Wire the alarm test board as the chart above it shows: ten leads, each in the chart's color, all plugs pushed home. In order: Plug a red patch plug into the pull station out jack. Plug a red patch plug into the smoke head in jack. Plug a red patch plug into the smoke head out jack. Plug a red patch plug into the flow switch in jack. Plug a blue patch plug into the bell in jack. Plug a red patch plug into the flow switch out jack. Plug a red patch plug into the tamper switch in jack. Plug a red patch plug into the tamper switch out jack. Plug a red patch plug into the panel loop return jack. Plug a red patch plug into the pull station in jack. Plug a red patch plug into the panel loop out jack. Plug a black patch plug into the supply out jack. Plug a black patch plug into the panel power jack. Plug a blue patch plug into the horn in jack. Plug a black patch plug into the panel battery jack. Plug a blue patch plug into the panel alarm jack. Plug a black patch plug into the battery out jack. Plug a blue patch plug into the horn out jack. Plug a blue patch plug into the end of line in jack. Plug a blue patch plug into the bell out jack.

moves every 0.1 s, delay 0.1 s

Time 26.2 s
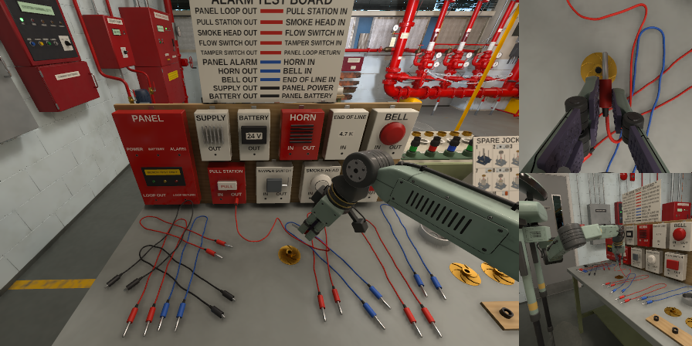C532 R535610354474593527573501569013e588555255

R522519546501542499500e495504533
R521521550501537499500e490501541
R518522555500527499500e487503547
R513520555500516499500e485508548
R507516544e488511537
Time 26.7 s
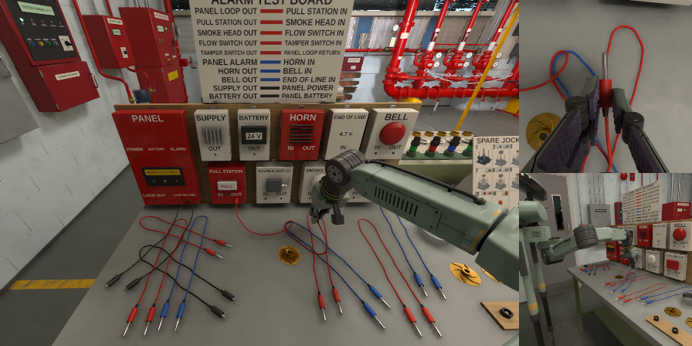C532 R547620378497593537600501507013e584557273

R502511532e490508526
R500505516e495505513
hold
R499500501501500500500
hold
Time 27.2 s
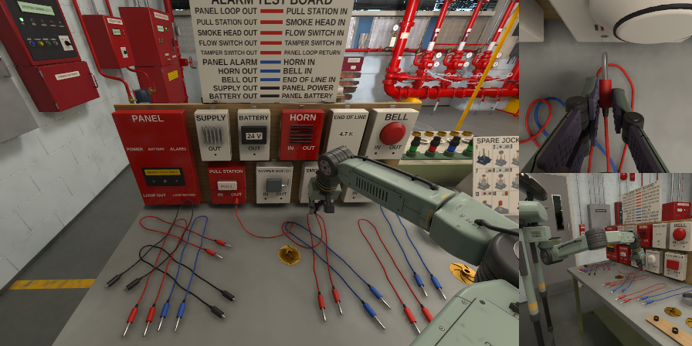C532 R549625392500593537600500501013e580561285

R499500500
hold
R499500504499500500500
R499500508499501500500
R499500510
